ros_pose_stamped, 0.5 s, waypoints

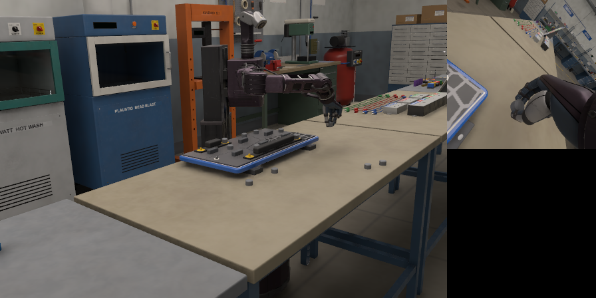R 421 -272 103, 1 0 -100, 53 85 0, 18, tips 13 24 105, 20 55 105, 5 55 105, -8 34 52, -18 33 47. Base. Camera 310 -2027 468, -18 95 -26, 98 18 -3
pose: {position: {x: 0.4213, y: -0.2723, z: 0.1028}, orientation: {x: 0.273, y: 0.962, z: -0.001, w: 0.004}}
gripper: {position: 0.0181}
thumb: {thumb_x: 0.0128, thumb_y: 0.0241, thumb_z: 0.1049}
index: {index_x: 0.0197, index_y: 0.0547, index_z: 0.1052}
middle: {middle_x: 0.0053, middle_y: 0.0548, middle_z: 0.1055}
ring: {ring_x: -0.0079, ring_y: 0.0339, ring_z: 0.0522}
little: {little_x: -0.0181, little_y: 0.0330, little_z: 0.0471}
base: {forward: 0.0000, left: 0.0000, turn_left: 0.000}

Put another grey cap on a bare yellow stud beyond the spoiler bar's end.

pose: {position: {x: 0.3266, y: -0.2327, z: 0.0974}, orientation: {x: 0.018, y: 1.000, z: 0.002, w: -0.001}}
gripper: {position: 0.0033}
thumb: {thumb_x: 0.0128, thumb_y: 0.0289, thumb_z: 0.1040}
index: {index_x: 0.0194, index_y: 0.0526, index_z: 0.1047}
middle: {middle_x: 0.0053, middle_y: 0.0517, middle_z: 0.1045}
ring: {ring_x: -0.0080, ring_y: 0.0339, ring_z: 0.0522}
little: {little_x: -0.0180, little_y: 0.0330, little_z: 0.0470}
base: {forward: -0.0001, left: 0.0001, turn_left: 0.000}
